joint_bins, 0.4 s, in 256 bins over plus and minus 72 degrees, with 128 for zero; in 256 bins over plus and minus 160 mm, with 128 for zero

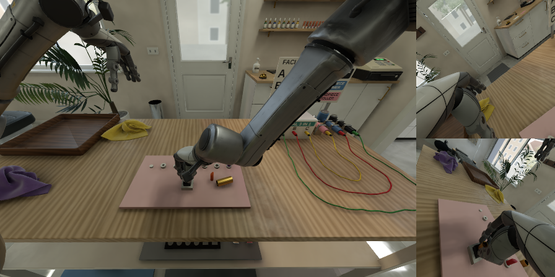R joints 135 32 -132 133 14 -27 137, 447 96 64, 2 6 -100, 69 73 6, 8, tips 16 37 135, 25 62 135, 6 60 135, -11 56 131. L joints 79 68 -28 113 79 -108 55, 606 296 331, 0 0 -100, -100 0 0, 104, tips 9 10 133, 25 -112 135, 7 -113 135, -11 -113 131. Torso joints 584. Camera 142 7 449, 81 4 -59, 5 -100 0

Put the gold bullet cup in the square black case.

132 125 127 129 133 124 134 0 127 128 128 128 128 128 128 128 128 128 128 128 128 128 128 128 128 128 128 255 128 128 128 128 128 128 128 128 128 128 128 128 128
